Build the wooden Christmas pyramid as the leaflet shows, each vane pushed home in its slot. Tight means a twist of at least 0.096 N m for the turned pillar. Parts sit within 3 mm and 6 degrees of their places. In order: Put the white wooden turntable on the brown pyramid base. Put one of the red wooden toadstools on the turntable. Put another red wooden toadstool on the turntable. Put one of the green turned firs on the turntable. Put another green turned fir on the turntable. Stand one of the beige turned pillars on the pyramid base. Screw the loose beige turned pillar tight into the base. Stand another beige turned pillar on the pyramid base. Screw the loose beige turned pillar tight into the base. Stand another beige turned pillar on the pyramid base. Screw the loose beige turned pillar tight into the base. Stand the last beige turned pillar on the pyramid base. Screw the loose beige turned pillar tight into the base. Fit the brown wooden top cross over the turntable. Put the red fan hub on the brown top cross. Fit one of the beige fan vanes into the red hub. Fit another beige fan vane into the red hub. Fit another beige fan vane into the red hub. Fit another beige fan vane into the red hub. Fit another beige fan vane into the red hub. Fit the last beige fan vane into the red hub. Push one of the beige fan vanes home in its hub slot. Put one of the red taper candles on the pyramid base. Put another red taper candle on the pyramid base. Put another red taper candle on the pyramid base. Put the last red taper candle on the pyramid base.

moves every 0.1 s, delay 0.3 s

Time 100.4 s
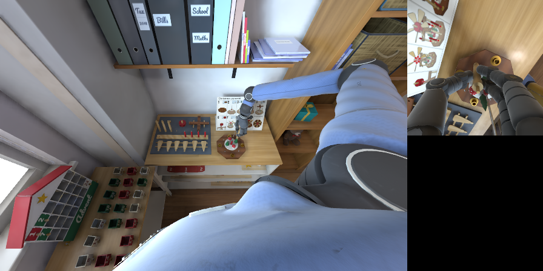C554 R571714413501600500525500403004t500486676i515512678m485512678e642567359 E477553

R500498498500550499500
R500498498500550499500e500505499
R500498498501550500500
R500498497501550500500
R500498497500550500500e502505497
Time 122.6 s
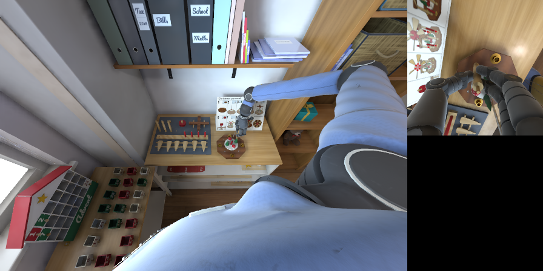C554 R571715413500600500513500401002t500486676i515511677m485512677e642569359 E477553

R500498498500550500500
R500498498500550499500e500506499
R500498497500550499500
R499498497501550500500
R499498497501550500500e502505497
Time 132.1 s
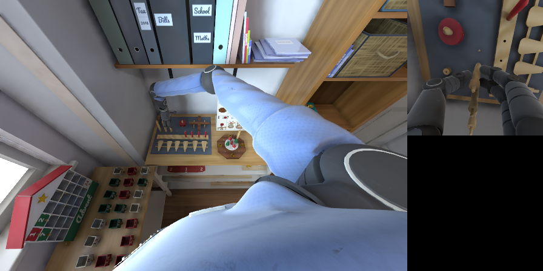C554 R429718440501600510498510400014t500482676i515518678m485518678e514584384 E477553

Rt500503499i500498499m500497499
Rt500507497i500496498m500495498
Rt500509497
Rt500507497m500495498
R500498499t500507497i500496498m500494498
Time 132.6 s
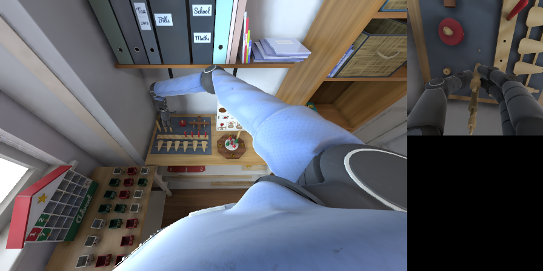C554 R429718440501600510498510400008t500484677i515513679m485515678e514584384 E477553

R500493499
R500487498
R504483494500496499500e505488503
R510483489499491499500e511485506
R520483478499484498500t500507497i500495498m500493497
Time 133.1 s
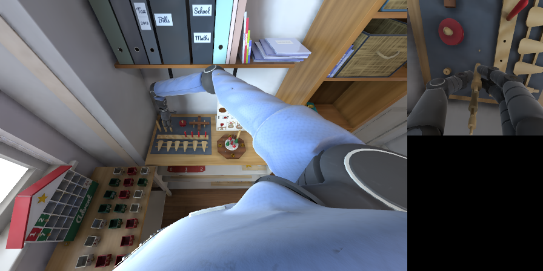C554 R429717440501600510498510400005t500486676i515513678m485515678e514584384 E477553

R531485467498478497500m500492497
R540486461498474497500t500508497i500494498
R546488458497471497500t500509497m500491497
R549490458497470497500t500509496
R551492460497469497500i500494498e544479506
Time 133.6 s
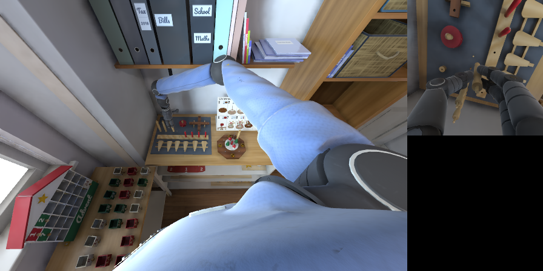C554 R437710431501600509520509402005t500486676i515513678m485514678e527575389 E477553

R554492466496469497500
R557492472496468497500
R560492479496468498500
R562493485497469498500
R564495492497469499500
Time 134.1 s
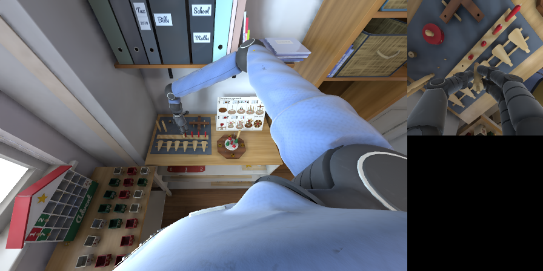C554 R463705411502600507568504427004t500487676i515513678m485514678e553562393 E477553

R563496498497469499500e550484492
R565498502497470499500e550485490
R563499505497471499500e548486488
R563501507498472499500e547490486
R561501507498472499500e547499484
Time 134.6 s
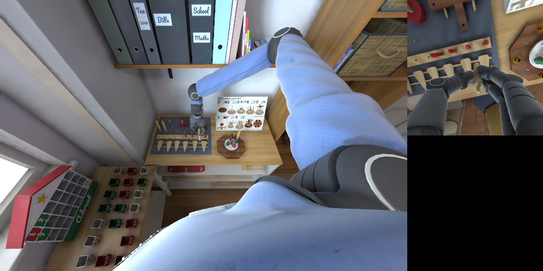C554 R495702405501600503597500476004t500487676i515513678m485514678e581553391 E477553

R557503507498473499500
R553504508498474499500
R543507506499476500500
R532507505499479500500
R520507503499484500500
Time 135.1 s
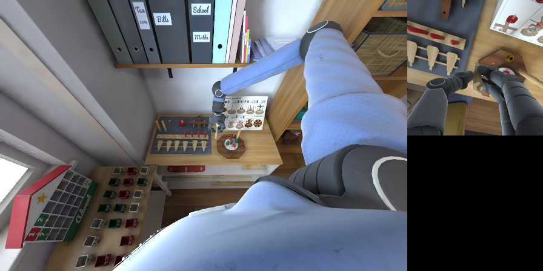C554 R527703409501600500596499527004t500487676i515513678m485514678e606548383 E477553

R510506502500488500500
R504507500500493501500
R501507499500497500500
R500504498
R499501498501500500500
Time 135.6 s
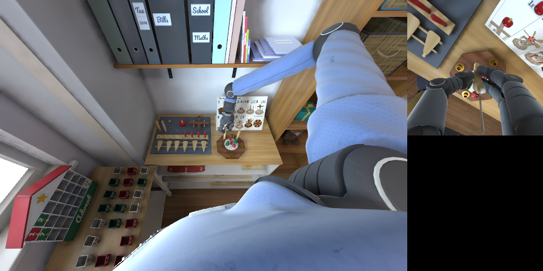C554 R543708412500600499582500558004t500487676i515513678m485514678e614548379 E477553

R499499498
hold
Re523533487
Re523533487
Re523533487
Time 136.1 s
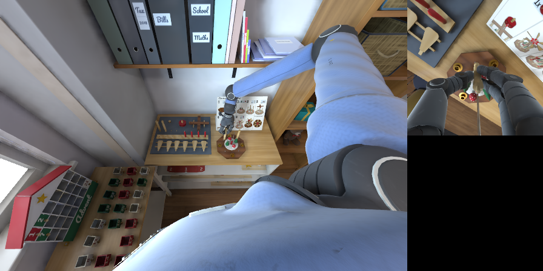C554 R543710411500600499580500560004t500487676i515513678m485514678e615549379 E477553

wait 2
R499499499
R497500499e501506501
R495500498e500510501
R496500498e502512499
R498500499e505511497
R500501499e504512498
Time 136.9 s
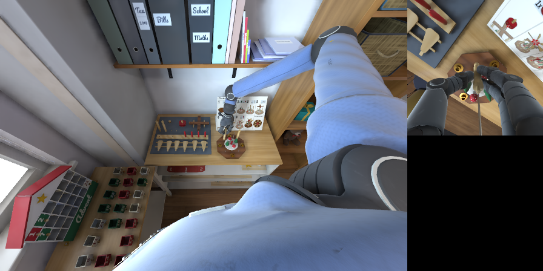C554 R543711412500600499580501560004t500487676i515513678m485514678e614550379 E477553

R500501499e505512497
R500502498e505513497
R499500499e503510498
R499502498e503511498
R499500498e504512497
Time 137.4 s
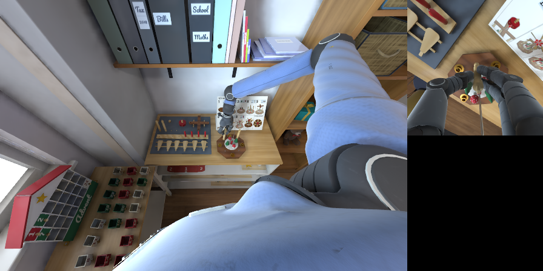C554 R542712411500600499580500560004t500487676i515513678m485514678e617555378 E477553

R500501498e504512497
R500501498e504511497
R500501498
Rt500507497m500490496
hold
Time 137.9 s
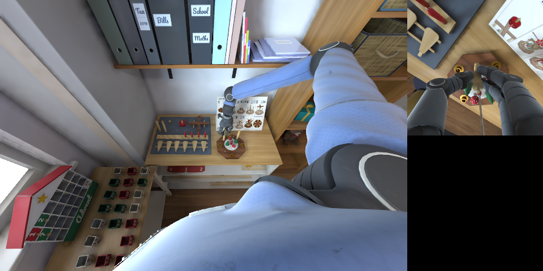C554 R542714411500600499580500560004t500487676i515513678m485514678e619560376 E477553

R500500498
hold
R499498499t500509496i500493497m500492497
R499498498
hold
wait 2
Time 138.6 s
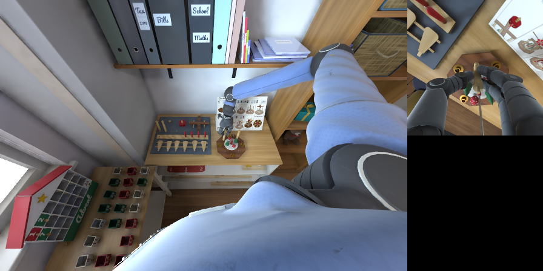C554 R542714411500600499580500560004t500487676i515512678m485514678e620561376 E477553

hold
R499498499500520500500
R498498500500541500500
R498499501500551500500
R499499501501551500500e503511497
R499498501501551500500
R499499501501551500500
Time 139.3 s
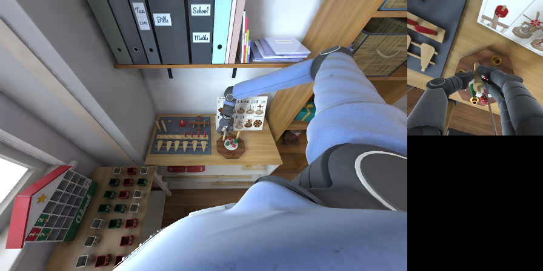C554 R542714412500600499596501527004t500487676i515512677m485514678e621563375 E477553

R500499501500551500500
R500499501500551500500e504511496
R501499501501552500500
R501498501501551500500
R501498500501551500500e504509496
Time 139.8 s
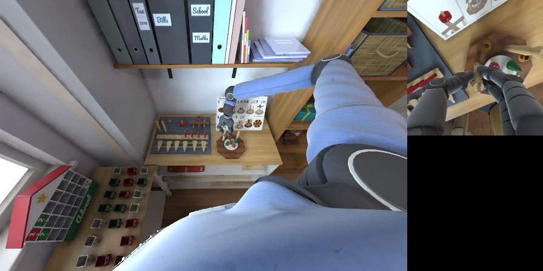C554 R542714413499600499579500439004t500487676i515512677m485514678e624569373 E477553

R501499500501551500500
R501499500500551500500
R501499499500551500500e504507496
R501499499501551500500
R501499499501551500500
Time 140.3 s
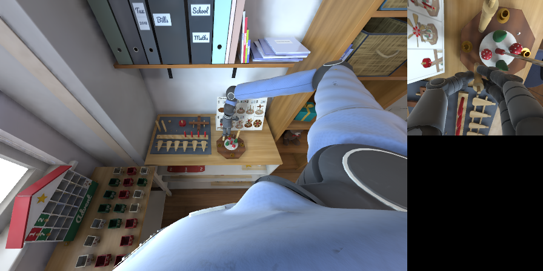C554 R543714414499600501498501400004t500487676i515512677m485514678e626573370 E477553

R501499498500550500500
R501499498500549500500e502508497
R501499498501549499500
R500499497501549499500
R500499497500549500500e501508497
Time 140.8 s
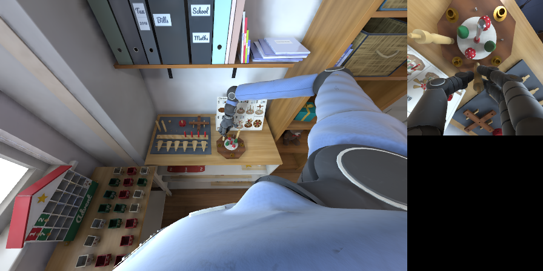C554 R544714413500600500419500441004t500487676i515512677m485514678e629578368 E477553

R500499497500549500500
R499499497500549500500
R499499497501549499500e500508498
R499499497501549499500
R498499497500548500500
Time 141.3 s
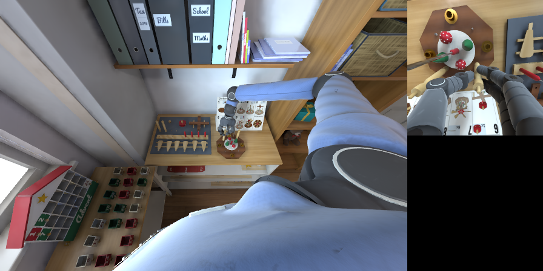C554 R545714412501600500403500526004t500487676i515512677m485514678e630581366 E477553

R498499497500548500500e500507498
R498499497500549500500
R497499497500549499500
R497499498500549500500
R497499498500538500500t500507497i500495498m500493497e499505499
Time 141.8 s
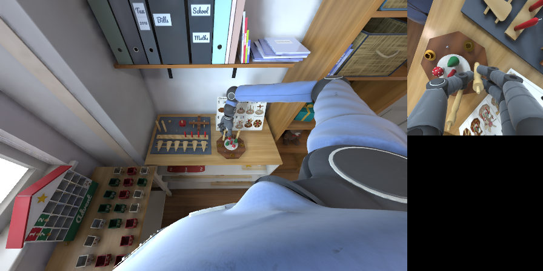C554 R544714411501600500459501591004t500487676i515512677m485514678e630585365 E477553

R499499498500519500500t500501499i500500499m500498499
Rt500495501i500504501m500502500
Rt500493501i500506501m500504500
Rt500493501i500506501m500504500
Rt500496501i500505501
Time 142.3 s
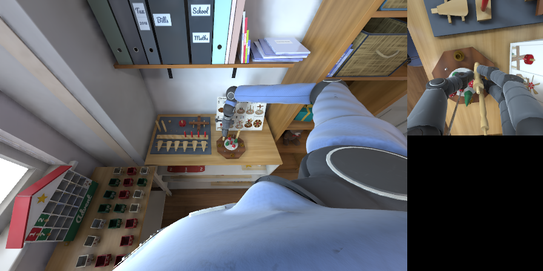C554 R543714411500600499520501598005t500487676i515513677m485515678e630588364 E477553

Rt500499500i500504500m500503500
Ri500502500m500501500
R499498499500490500500t500498500m500502500
R500498500500471501500t500498500m500501500
R501498502500457501500
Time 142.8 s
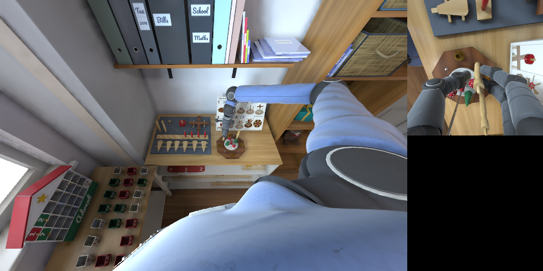C554 R543714411500600499519501598018t500480677i515520678m485519678e630588364 E477553

R501499501500452501500e500494502
R500499500500451501500
R501498500500450501500
R501498500500450500500e498491504
R500498500500450500500
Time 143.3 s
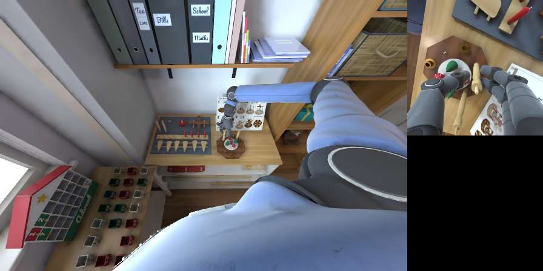C554 R543714411499600499458501591020t500478677i515520678m485521678e630586365 E477553

R499497500500450500500
R500498500500451500500
R500498500500451500500e497493504
R500499500500450500500
R499498500500450500500
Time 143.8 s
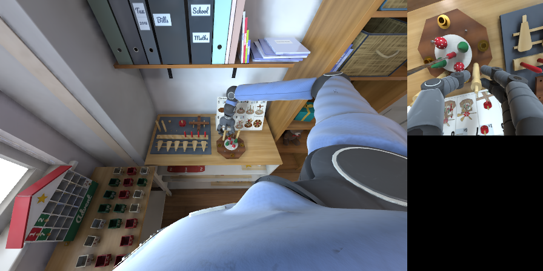C554 R544714412500600499403500522020t500478677i515520678m485521678e629582366 E477553

R499498500500450500500e496494504
R499498499500450500500
R498498500500451500500
R498499499500451500500e495492505
R498498499500450500500
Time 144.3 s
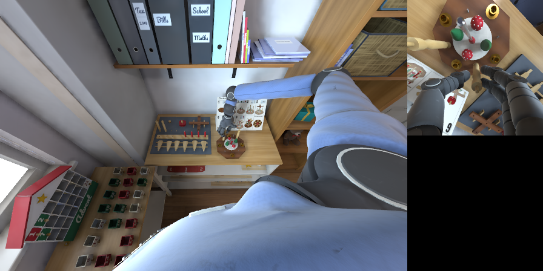C554 R544714413501600499423500437020t500478677i515520678m485521678e628578368 E477553

R499498499500450500500
R498498499500450500500
R498498499500450500500e496492504
R498498499500450500500
R499498498500451500500
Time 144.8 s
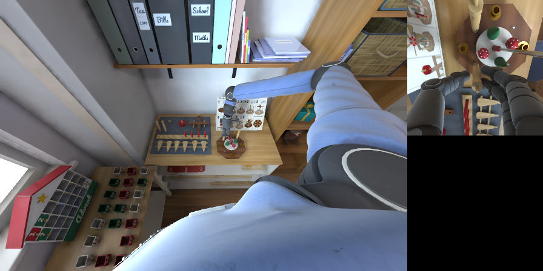C554 R543714413501600500502500400020t500478677i515520678m485521678e626574370 E477553

R499499497500451500500e497492503
R499498498500450500500
R499498498500450500500
R499498498500450500500t500504500i500496500m500496500
R500498497499450500500t500505500i500495500m500495500e495492504
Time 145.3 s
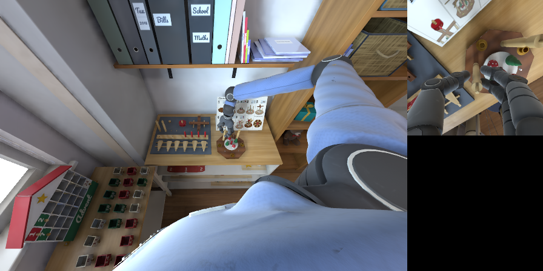C554 R543714413500600501580500440020t500478677i515520678m485521678e624570372 E477553

R500498497499451500500t500505500i500495500
R500498498500463500500t500505500i500495500m500495500
R500499498500482500500t500505500i500495500m500495500
Rt500500499i500495500m500495500
Ri500494500m500500499
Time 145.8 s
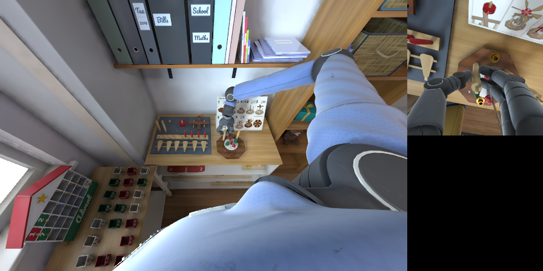C554 R543714412500600500597500525011t500482677i515516678m485516678e622565374 E477553

Rt500503499i500499499m500499499
Rt500508498i500498499m500497499
Rt500511497i500497498m500495499
R499498499500513500500t500509497i500496498e500501500
R499498500501533500500t500509497i500495498m500494498
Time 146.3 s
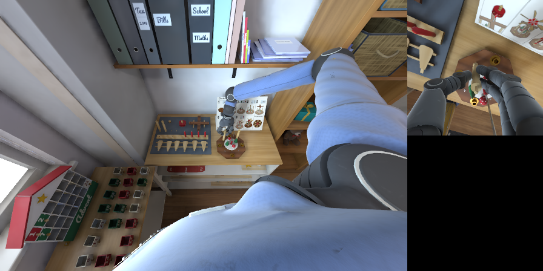C554 R543714412500600500594500533007t500483677i515511678m485514678e622564374 E477553

R500498500501546500500t500510496i500494497m500493497
R500498500500550500500i500493497m500492497
R500498500500550500500e503509497
R500498500501550500500
R500498500501550499500
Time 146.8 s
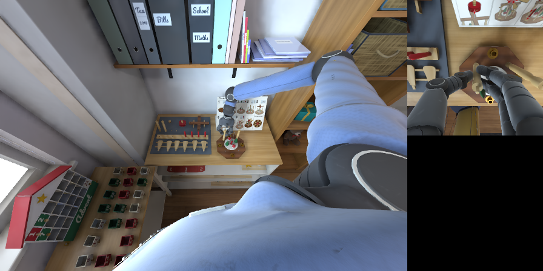C554 R543714412500600501599501485005t500485677i515511678m485513678e623566373 E477553

R501498500500550500500e501509498
R500498499500550500500
R501498499500550500500
R501498499500550500500
R500498498501550500500e502509497
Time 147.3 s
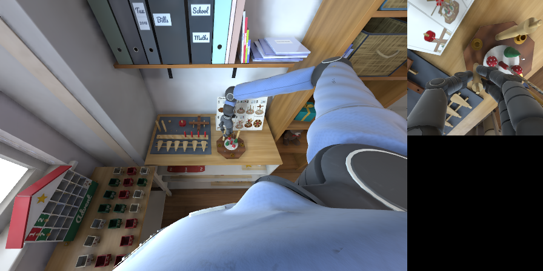C554 R543714413500600501549500413004t500485677i515511678m485513678e625571372 E477553

R500498498501550499500
R500498498500550499500
R500498498500550500500
R500498498500550500500e504506496
R500498497501550500500
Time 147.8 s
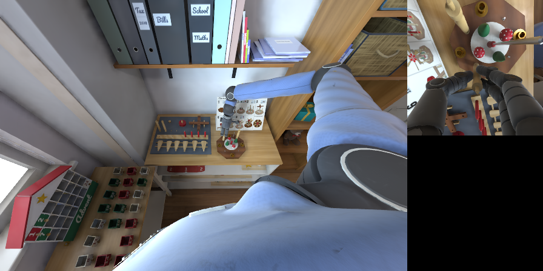C554 R544714413501600500460501408004t500485677i515511678m485513678e626575370 E477553

R499498497501551500500
R499498497500551500500
R499498497500550500500e502507497
R499498497500550500500
R498498497500550500500
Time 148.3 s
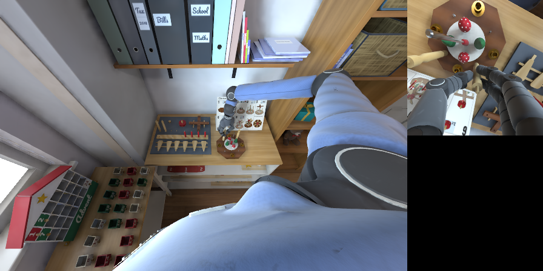C554 R544714412500600500403500476004t500485677i515511678m485513678e628579368 E477553

R498498497500550500500e501508497
R498498497500550500500
R498498497500550500500
R498498498500550500500e501508497
R497498498500550499500
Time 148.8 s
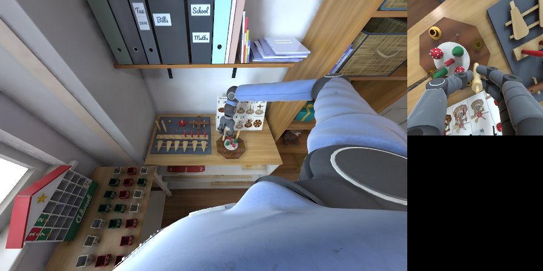C554 R544714411500600499422500562004t500485677i515511678m485513678e630583366 E477553

R497498498500550499500
R497498498501549500500t500508497i500495498m500493497e501507497
R498498498501534500500t500503499i500498499m500497499
R499498499500514500500t500499500i500501500m500501500
Rt500498500i500502500m500502500
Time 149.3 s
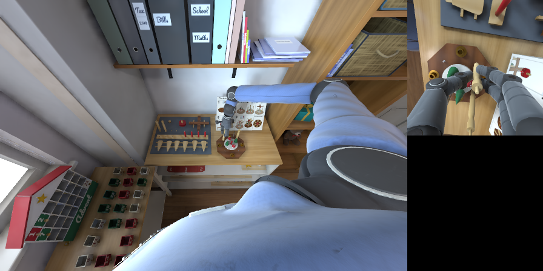C554 R543714411499600499501501600004t500486676i515511678m485513678e630587364 E477553

Rt500497500i500503500m500503500
Rt500496500i500504500m500504500
Ri500504500
hold
R499498498500499500500t500499500i500503500m500502500
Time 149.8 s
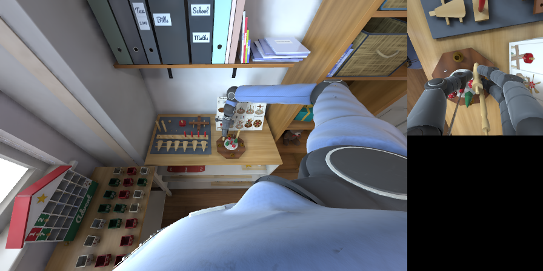C554 R543714411499600499522501597010t500483677i515514678m485516678e631588364 E477553

R500498498500484500500t500498500i500504500m500502500
R501498499500464500500
R501498500500453500500e499493503
R501498500500451500500
R501498499500450500500
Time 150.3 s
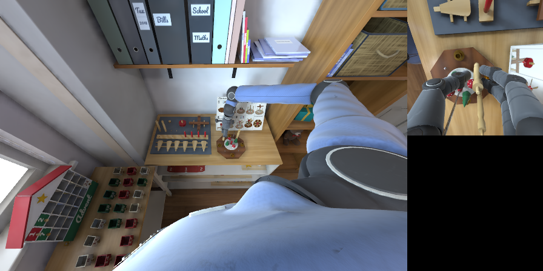C554 R543714411499600499507501600017t500479677i515519678m485520678e631588364 E477553

R501498499500450500500e497493504
R500498499500451500500
R500498500500451500500
R500499500499450500500
R500499500499450500500e495494505
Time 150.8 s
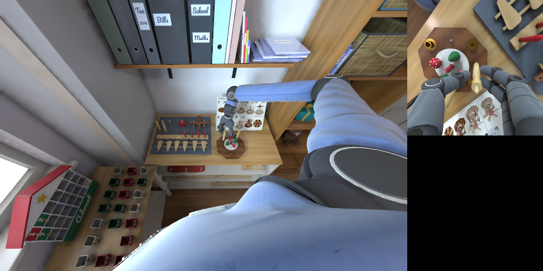C554 R544714412500600499426501567019t500478677i515520678m485520678e630584365 E477553

R499498500500450500500
R500498500500450500500
R500498500500451500500e496491505
R499498500500451500500
R498498500500450500500
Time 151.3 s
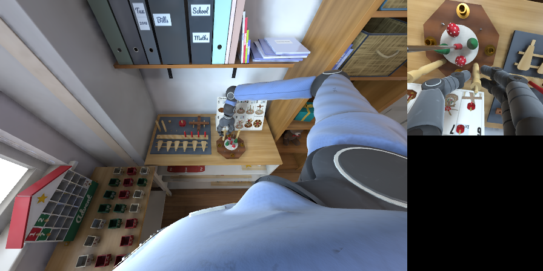C554 R544714412501600499402500482019t500478677i515520678m485520678e628581367 E477553

R498498499500450500500
R499498499500451500500
R499498499500451500500e496492504
R498498499500450500500
R498498499500450500500
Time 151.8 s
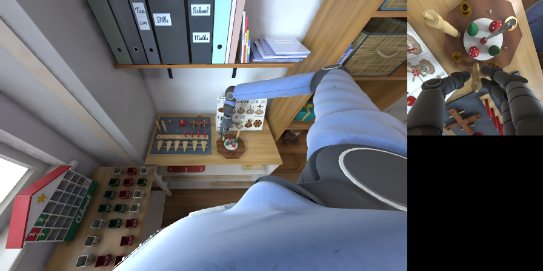C554 R543714413501600500453500412019t500478677i515520678m485520678e627577369 E477553

R498499498500450500500e496492504
R498498498500450500500
R498498499500450500500
R499498498500451500500
R500498498500451500500e497492503
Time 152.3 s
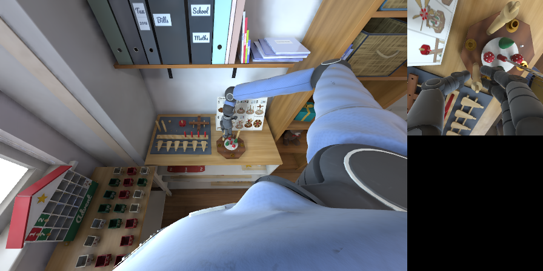C554 R543714413501600501541501409019t500478677i515520678m485520678e625572371 E477553

R500498497499451500500
R499498498499450500500t500506500i500496501m500495500
R500499497500450500500e497491503
R499498498500454501500t500506500i500495500m500494500
R500498498500471500500t500506500i500494500m500494500
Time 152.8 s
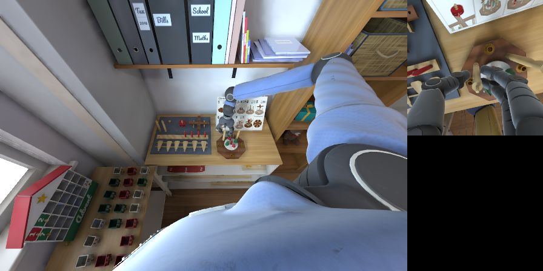C554 R542714412500600501597500476019t500479677i515520678m485520678e623568373 E477553

R500498498500489500500t500500499i500494500m500494500
Rt500500499i500494499m500500499
R500499499500500500500t500503499i500499499m500498499
R499499499t500508498i500498498m500496498
Rt500511497i500496498m500493498
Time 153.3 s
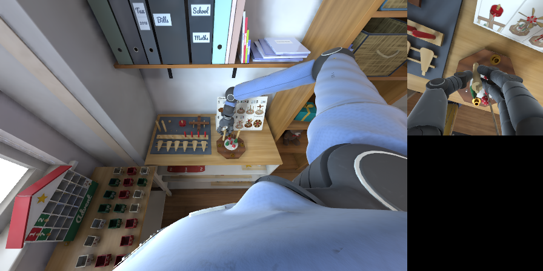C554 R543714412499600501596501529008t500483677i515513679m485514679e622564374 E477553

R499498499500503500500
R500498499500520500500i500495499
R500498500500539500500t500508497
R500498500501548500500t500509496i500494498m500493497e503510497
R500498500501550500500m500492497
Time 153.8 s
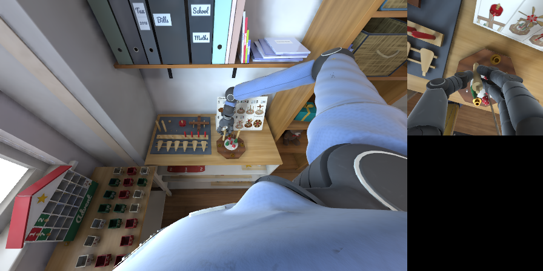C554 R542714412499600501597501525005t500485677i515512678m485513678e622564374 E477553

R500498500500550500500t500511495i500493497m500491497
R500499500500550500500e501510498
R500498500500550499500
R500498500500550499500
R500499499501549500500
